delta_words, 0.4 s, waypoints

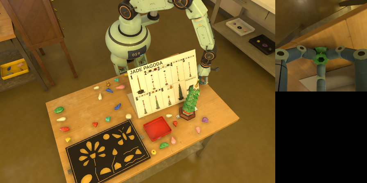R 391 1022 863, -5 100 -2, -50 -4 -87, 24, tips 0 -19 132, 16 9 133, -18 11 133. Base. Camera 1029, -1 79 61, 100 2 0

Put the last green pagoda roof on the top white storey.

R up 2 away 1 tipaway 0 close 16t500504497i493496495m507496496 B500500500
